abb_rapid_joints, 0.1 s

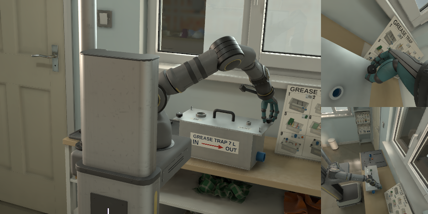R joints 75 54 58 90 -72 32 36, 530 -288 171, -2 0 -100, 91 -42 -2, 29, tips 13 18 104, 18 60 105, 4 60 106. Torso joints 574. Base. Camera -1175 -561 692, 88 38 -28, 40 -91 3
MoveAbsJ [74.7,53.7,57.7,90.3,-71.7,32.1,35.8], vmax, fine, tool0;
g_MoveTo 29.5;
Set_thumb [13.2,18.1,104.3];
Set_index [18.0,60.0,105.2];
Set_middle [3.5,60.4,105.6];
Set_torso [574.1];
Set_base [0.0,0.0,0.0];

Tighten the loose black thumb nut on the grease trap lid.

MoveAbsJ [82.4,70.7,73.8,81.1,-59.6,41.8,-13.9], vmax, fine, tool0;
Set_thumb [13.7,17.5,104.4];
Set_index [18.0,60.1,105.2];
Set_middle [3.6,59.6,105.5];
Set_base [0.0,-0.1,0.0];
